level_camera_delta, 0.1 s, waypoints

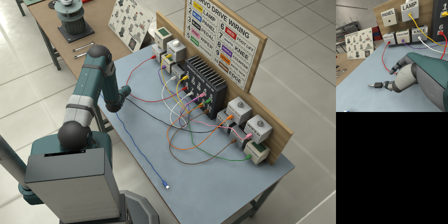R -278 1305 1131, -46 58 67, 84 5 54, 14, tips 15 26 124, 15 67 125, 7 43 74. Base. Camera 2158, 0 80 59, 100 0 0

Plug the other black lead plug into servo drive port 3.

R500504502500500500501t500498500i499501501m500500500 B500500500
